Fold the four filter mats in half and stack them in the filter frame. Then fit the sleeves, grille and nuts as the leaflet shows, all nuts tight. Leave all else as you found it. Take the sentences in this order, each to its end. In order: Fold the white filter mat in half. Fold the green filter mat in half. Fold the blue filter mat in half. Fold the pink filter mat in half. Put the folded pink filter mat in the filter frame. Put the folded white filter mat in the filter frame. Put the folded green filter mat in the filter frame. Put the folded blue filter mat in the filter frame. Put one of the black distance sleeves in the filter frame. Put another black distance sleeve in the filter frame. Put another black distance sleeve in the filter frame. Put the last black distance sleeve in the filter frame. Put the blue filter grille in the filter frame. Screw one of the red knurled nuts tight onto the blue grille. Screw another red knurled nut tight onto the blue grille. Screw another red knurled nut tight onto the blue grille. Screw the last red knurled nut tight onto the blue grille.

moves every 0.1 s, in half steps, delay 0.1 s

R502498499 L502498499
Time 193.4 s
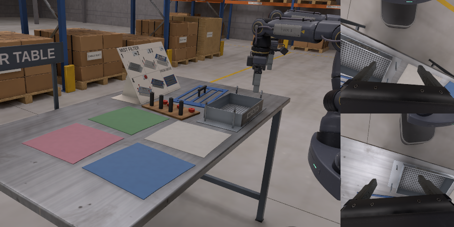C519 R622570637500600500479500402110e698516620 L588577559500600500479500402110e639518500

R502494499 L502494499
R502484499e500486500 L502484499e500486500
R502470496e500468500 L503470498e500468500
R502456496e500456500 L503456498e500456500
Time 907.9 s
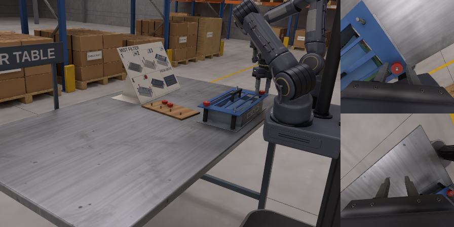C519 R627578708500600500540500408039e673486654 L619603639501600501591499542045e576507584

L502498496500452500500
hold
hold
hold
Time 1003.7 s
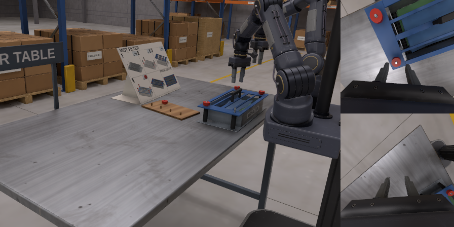C519 R627578708500600500540500408039e673486654 L590594656500600500414500449042e597499586

L421486478500522500500
L410490477500526500500
L411494474500526500500
L412498473500526500500
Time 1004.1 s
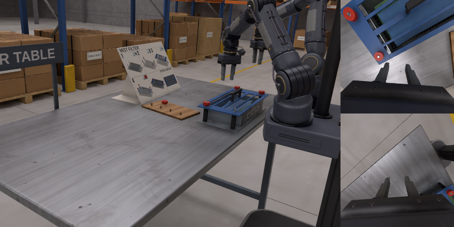C519 R627578708500600500540500408039e673486654 L574591652500600500407500463042e588499582

L412500470501526502500
L415502470501526502500
L414504469500526500500
L413506467500526500500
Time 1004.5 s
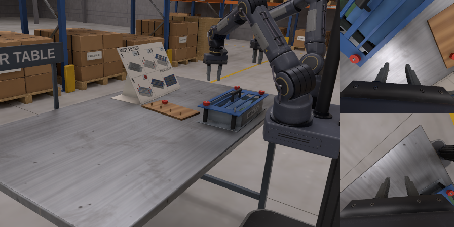C519 R627578708500600500540500408039e673486654 L556592647500600500402500481042e578501578

L412510465500526500500
L413510467500526500500
L416512467500526500500
L417514469501524502500
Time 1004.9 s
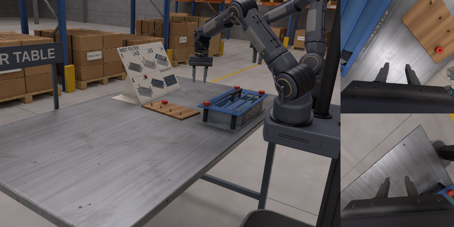C519 R627578708500600500540500408039e673486654 L538593640500600500400500499042e569506574

L421514471501522502500
L421516474501522502500
L423518474500520500500
L423524474500520500500
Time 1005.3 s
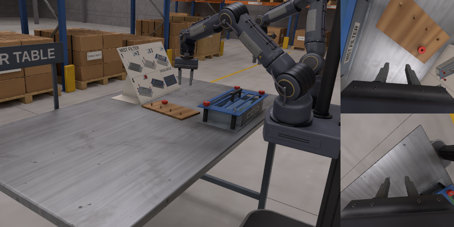C519 R627578708500600500540500408039e673486654 L520597635500600501401500517042e560512572

L425530475500518500500
L433534479501516502500
L445534485501512502500
L463534491500508503500
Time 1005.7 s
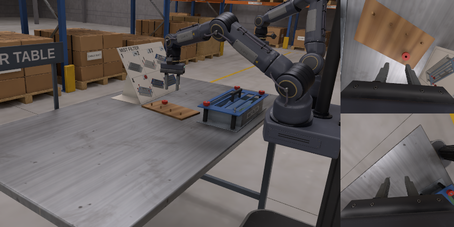C519 R627578708500600500540500408039e673486654 L505603630501600500404500529042e553522572

L475536497498504501500
L487538503500502500500
L494536502
L500522500
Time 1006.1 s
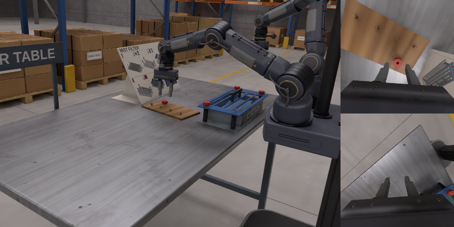C519 R627578708500600500540500408039e673486654 L498611630500600500406500533042e549530574

L502506499
hold
hold
L502504499
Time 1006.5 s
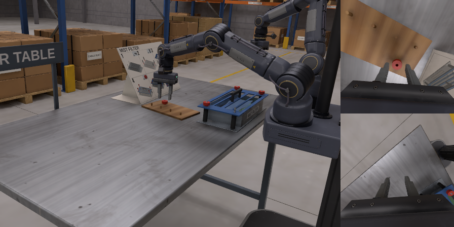C519 R627578708500600500540500408039e673486654 L498614630500600500406500533042e549532574

L502512499
L502518499
L502520499
L503518500
